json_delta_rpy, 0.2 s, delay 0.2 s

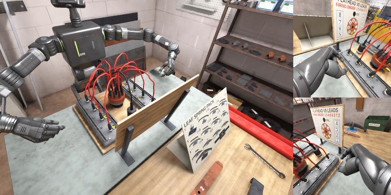R 582 -367 262, -22 66 -72, 94 33 1, 14, tips 15 27 125, 15 68 125, 6 43 74, -10 41 66, -21 39 59. L 518 325 200, -23 -69 -69, -94 34 -2, 14, tips 15 -27 124, 15 -67 125, 6 -43 73, -10 -40 66, -22 -39 59. Base. Camera 1071 -338 764, -52 51 -68, 66 75 5

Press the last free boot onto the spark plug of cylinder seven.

{"right": {"grip": 0.14}, "left": {"position": {"x": -0.5, "y": 8.5, "z": 3.4}}}
